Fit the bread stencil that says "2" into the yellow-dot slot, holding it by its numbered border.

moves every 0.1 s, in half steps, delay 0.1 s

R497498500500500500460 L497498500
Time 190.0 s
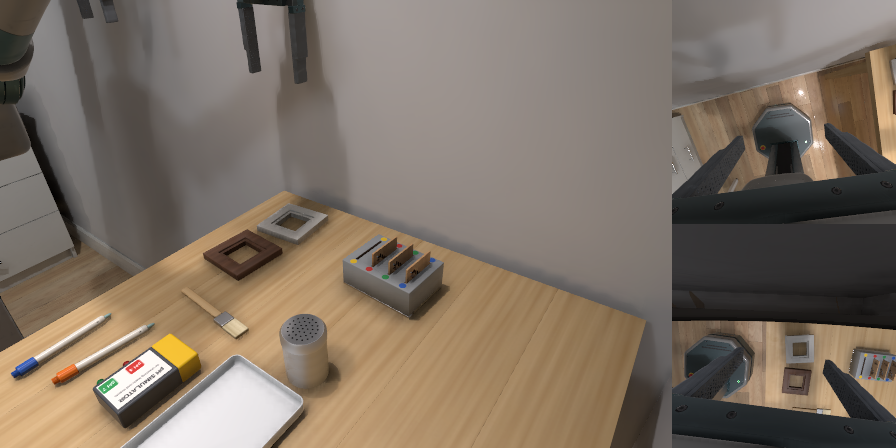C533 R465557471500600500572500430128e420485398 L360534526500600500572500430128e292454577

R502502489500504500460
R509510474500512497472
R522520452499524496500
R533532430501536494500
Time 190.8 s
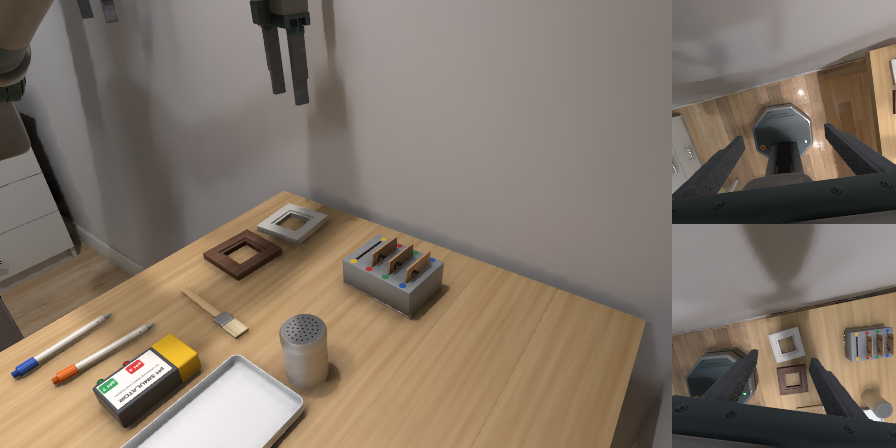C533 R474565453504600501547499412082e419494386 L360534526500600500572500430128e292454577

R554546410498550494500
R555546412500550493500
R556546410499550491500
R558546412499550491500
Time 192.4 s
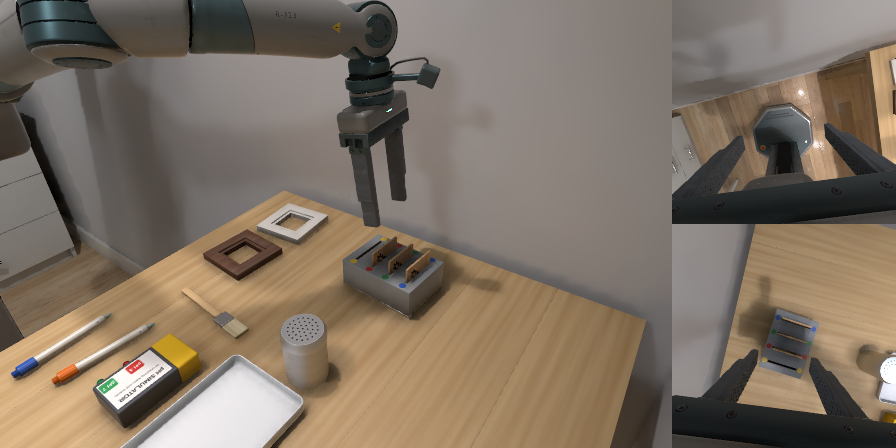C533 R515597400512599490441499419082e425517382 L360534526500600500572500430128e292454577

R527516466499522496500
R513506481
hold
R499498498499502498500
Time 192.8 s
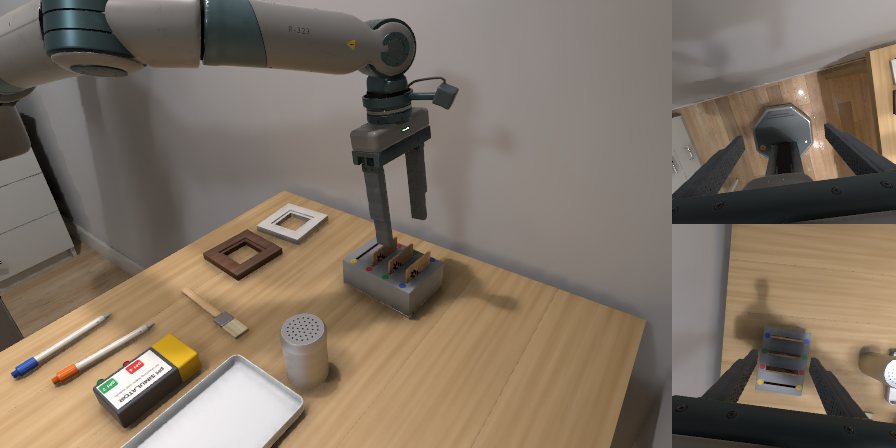C533 R518599396512599489434500425082e428518384 L360534526500600500572500430128e292454577

hold
hold
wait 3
R493494500
R492492499
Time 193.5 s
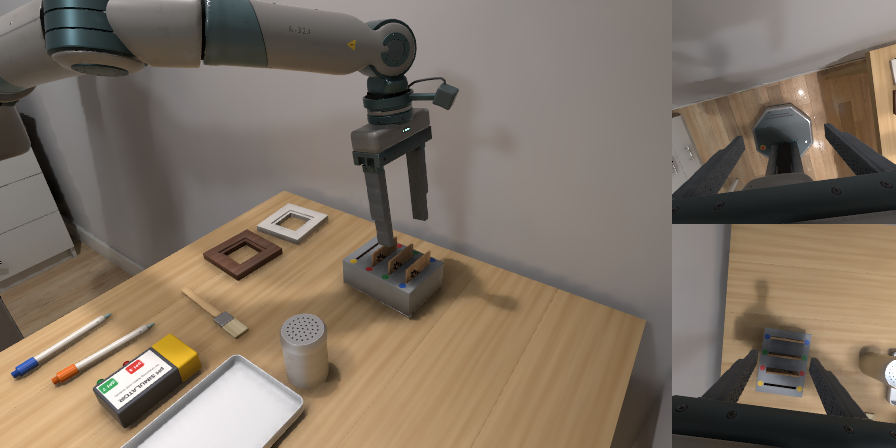C533 R519599396513598488433500425082e428518384 L360534526500600500572500430128e292454577

hold
R492494499
hold
hold
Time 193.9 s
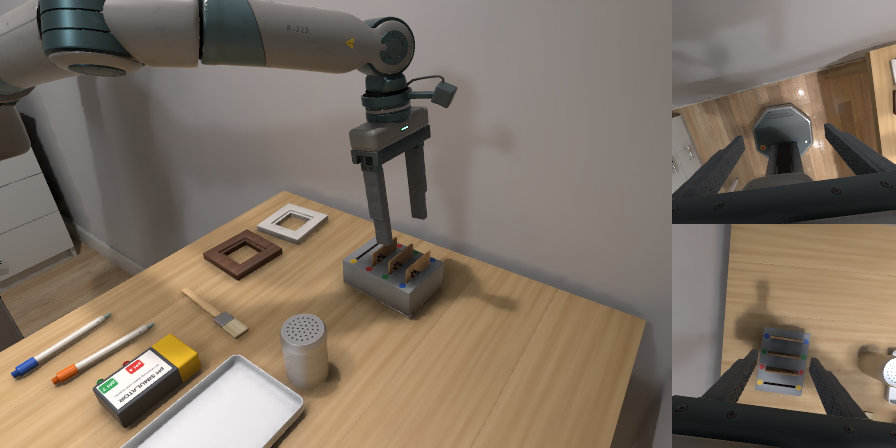C533 R518599395513598488433500426082e427518384 L360534526500600500572500430128e292454577

hold
R497498500
R504506492
R513516483
R521530475
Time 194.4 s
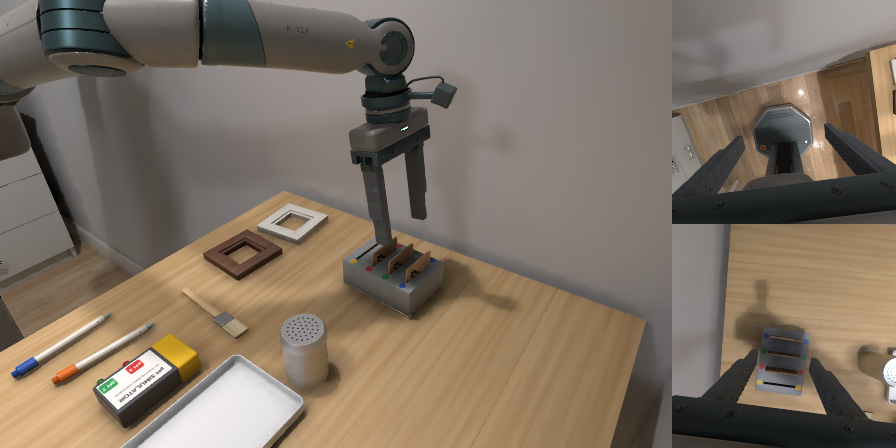C533 R519599395513599488433500425082e428519384 L360534526500600500572500430128e292454577

R527538469
R523542474
R516540481
R506536491
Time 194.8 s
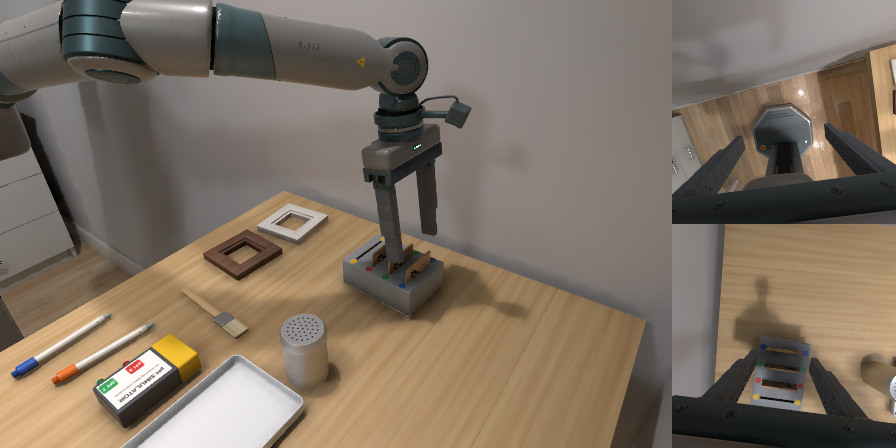C533 R523605391512599488433500426082e431521388 L360534526500600500572500430128e292454577

R499530496500500497500
R496520498
hold
hold
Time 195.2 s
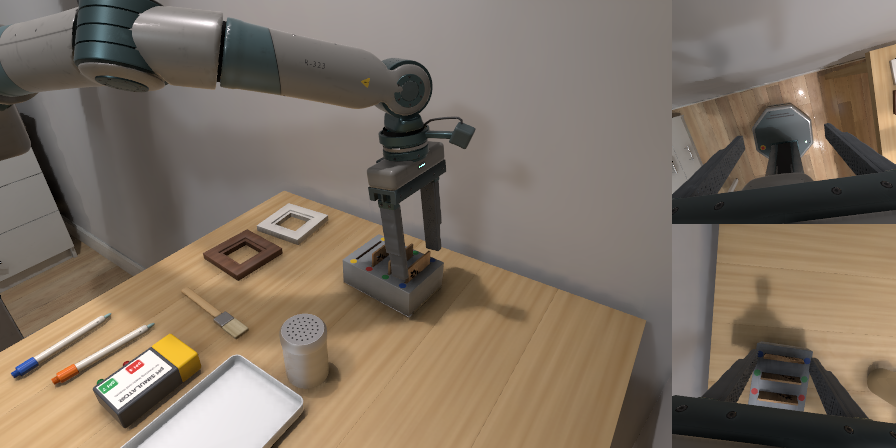C533 R524611390513598489433500426082e432524389 L360534526500600500572500430128e292454577

hold
R496496501500500500460
R496496501500500500460
R496496501500500500460
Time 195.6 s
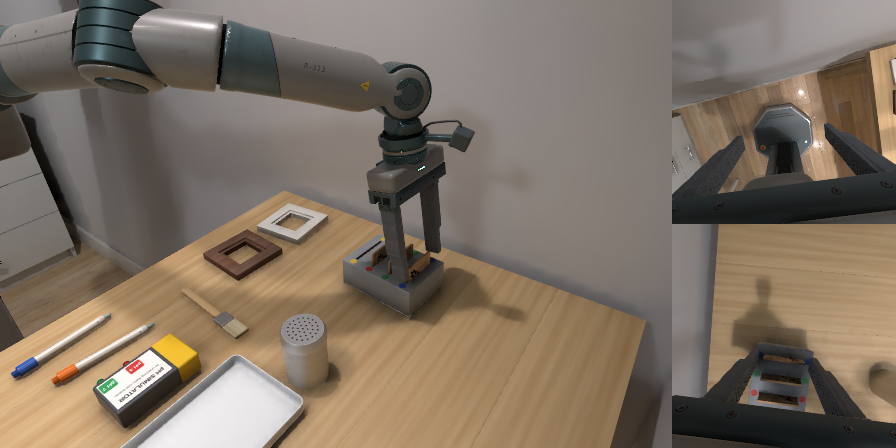C533 R524611390513598489433500426064e432524389 L360534526500600500572500430128e292454577

R496496501500500500490
R494496499500500500490
R494496499500500500490
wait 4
R496476501
R496454501
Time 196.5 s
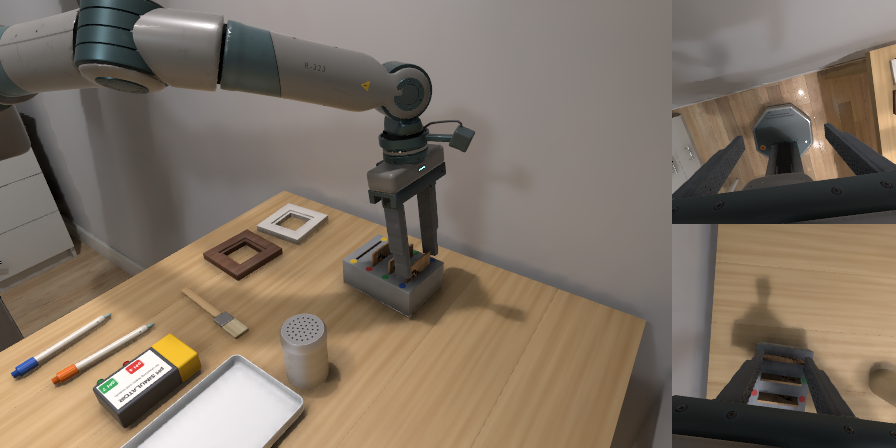C533 R524611390513599489433500426064e432524389 L360534526500600500572500430128e292454577

R496428501
R494412502e490462503
R481408511
R467416526
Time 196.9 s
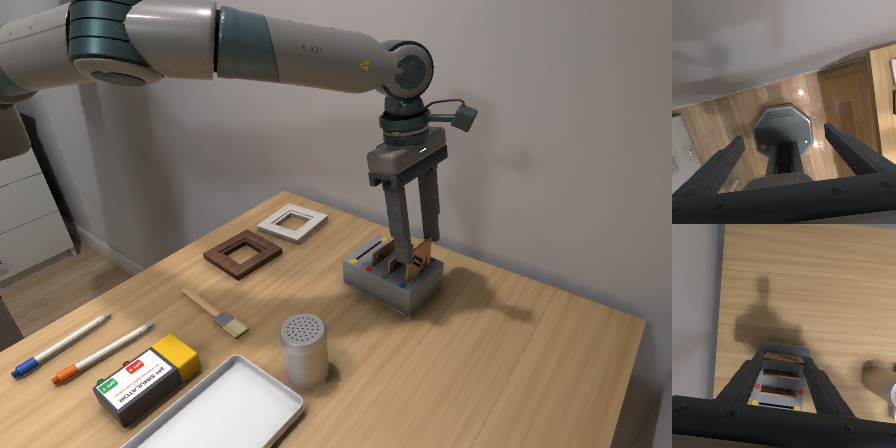C533 R524603390513599489433500426064e431521388 L360534526500600500572500430128e292454577

R447442543e467452474
R432468556e463450472
R418490564e460462465
R414506569e466478466
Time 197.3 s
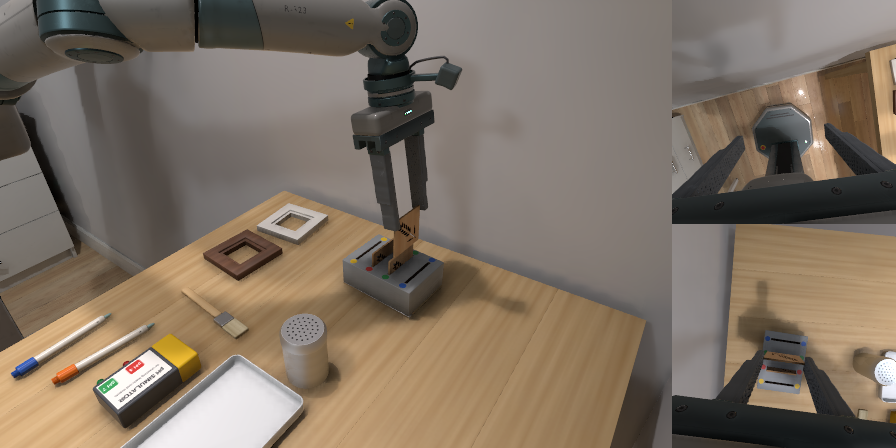C533 R518592396514598488433500426064e426513384 L360534526500600500572500430128e292454577

R426520558
R450530540
R474530521
R487522509
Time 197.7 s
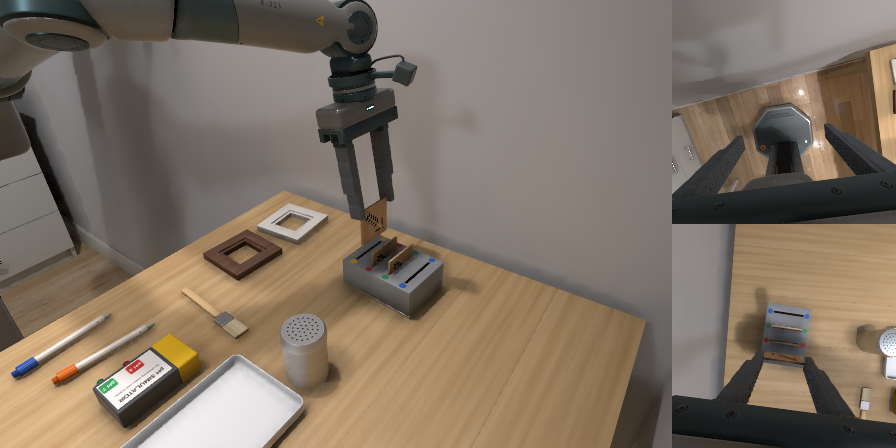C533 R506595405513598488433500426064e421510379 L360534526500600500572500430128e292454577

hold
hold
hold
R496506501
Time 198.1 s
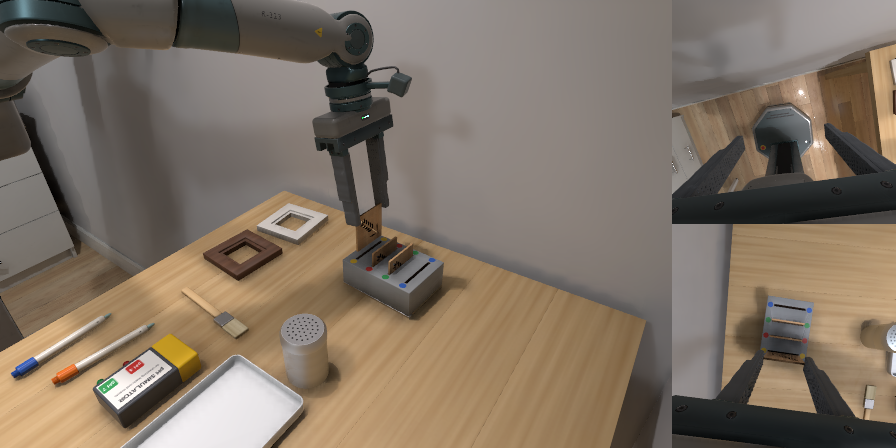C533 R505598406513599489433500426064e421511379 L360534526500600500572500430128e292454577

R498516501499500498500
R498520501
R497520500
R496516501
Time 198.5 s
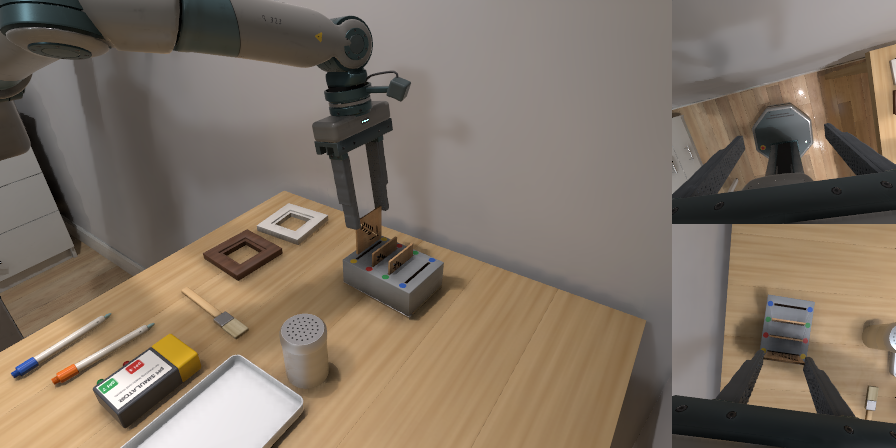C533 R505600407513598488433500426064e422512379 L360534526500600500572500430128e292454577

R496518501
R497526500
R497536500
R497540500
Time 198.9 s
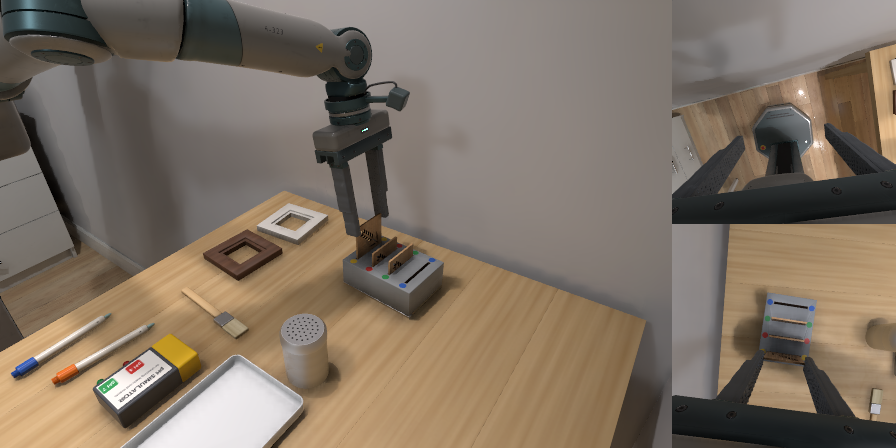C533 R505604407513598488433500426064e422515379 L360534526500600500572500430128e292454577

R497538500
R497530500
R497520500
hold
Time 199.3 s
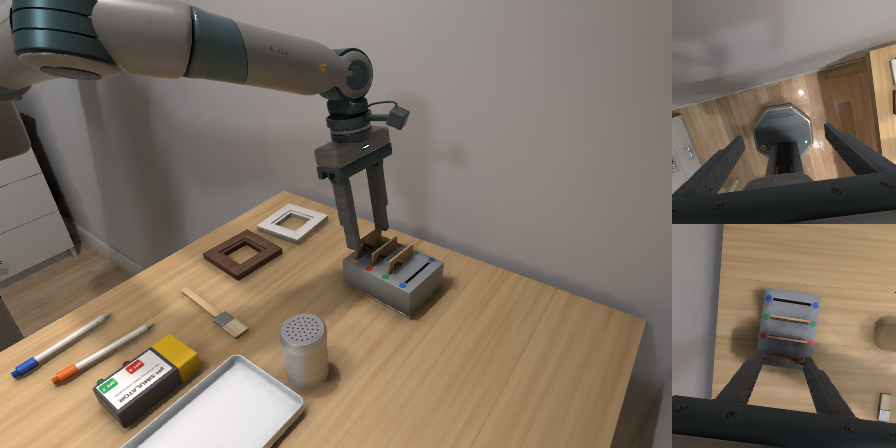C533 R505610407513598488433500426064e423518378 L360534526500600500572500430128e292454577

hold
hold
hold
R496500501500502500519
hold
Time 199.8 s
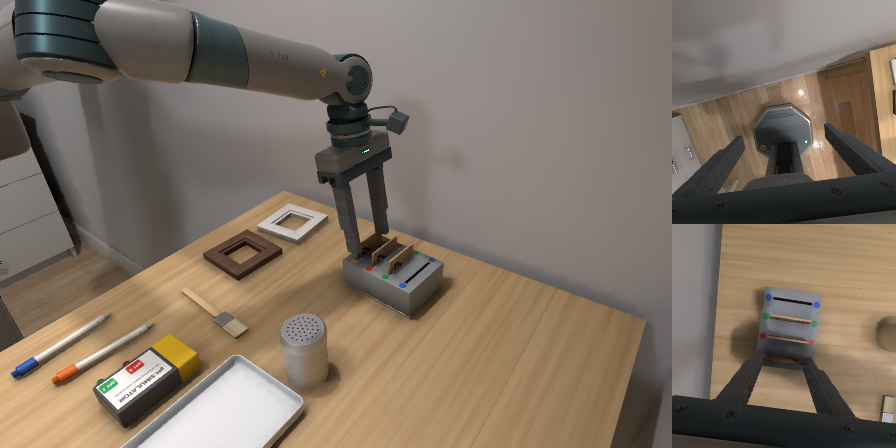C533 R506611407514598488433500426064e423519378 L360534526500600500572500430128e292454577

hold
hold
hold
hold
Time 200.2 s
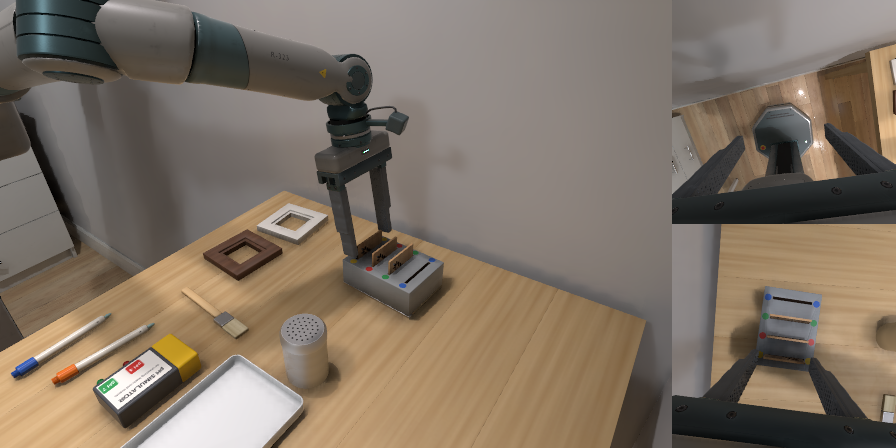C533 R505612407513598488433500426083e424519379 L360534526500600500572500430128e292454577

R497492500
R496476498
R496454498
R496424498e492460506
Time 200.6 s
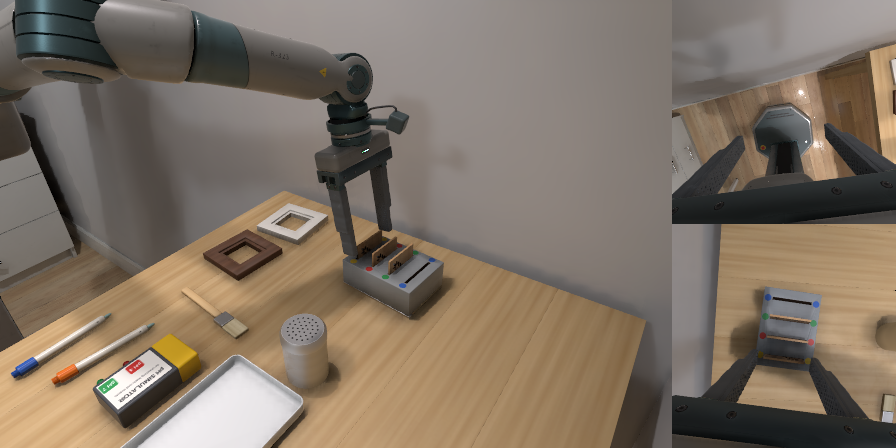C533 R505610407513598488433500426083e423519378 L360534526500600500572500430128e292454577

R496406501e487450507
R496408501
R496424501
R497452500
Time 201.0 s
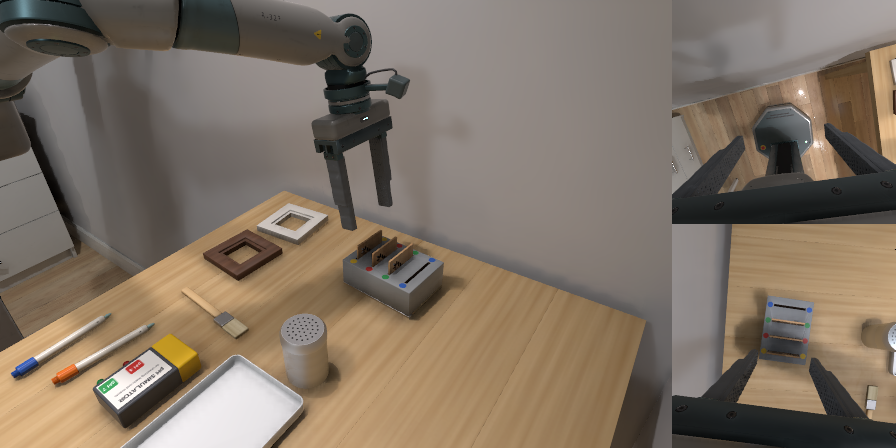C533 R505597407514598488433500426083e421511379 L360534526500600500572500430128e292454577

L497500500
hold
hold
hold
